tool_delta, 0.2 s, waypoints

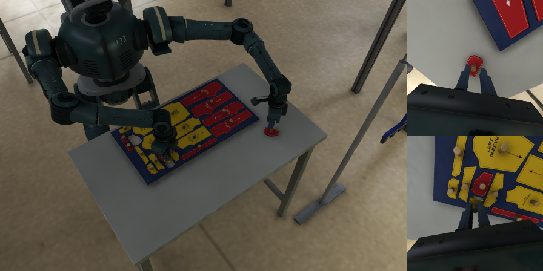R -136 1131 758, 0 100 1, 41 0 91, 13. L 280 1143 923, -1 100 0, 22 0 98, 24. Base. Camera 1998, 0 80 60, 100 0 0

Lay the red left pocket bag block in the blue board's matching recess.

R491503506500499509487 L490498506500499498500 B500500500
